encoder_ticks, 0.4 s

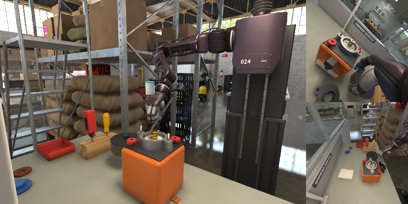R joints 72 87 -112 130 18 -44 78, 365 -303 211, 0 0 -100, 100 0 0, 39, tips 12 14 104, 20 65 105, 5 65 105, -9 34 55, -18 33 50. Torso joints 781. Base. Camera 900 92 409, -78 -60 -18, -61 79 0
2865,3035,775,3524,2257,1546,2931,39,12,14,104,20,65,105,5,65,105,-9,34,55,-18,33,50,781,0,0,2048

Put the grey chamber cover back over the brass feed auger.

2759,2974,673,3410,1951,1613,3201,67,12,0,104,20,79,105,5,79,105,-9,34,55,-18,33,50,783,0,0,2048
